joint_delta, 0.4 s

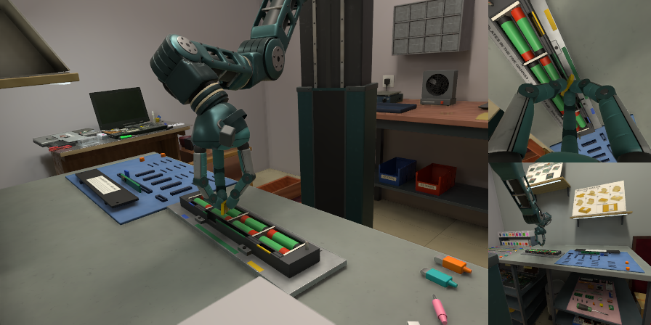R joints -6 35 65 40 -103 81, 563 120 935, 9 2 -100, 36 -93 1, 3, tips 0 -13 152, 7 4 152, -7 4 151. Torso joints 778. Base. Camera 943 507 1161, -72 -63 -29, -64 77 -8

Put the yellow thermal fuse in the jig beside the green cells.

R436585347411430201497t500508496i497494498m504495497 B500500500
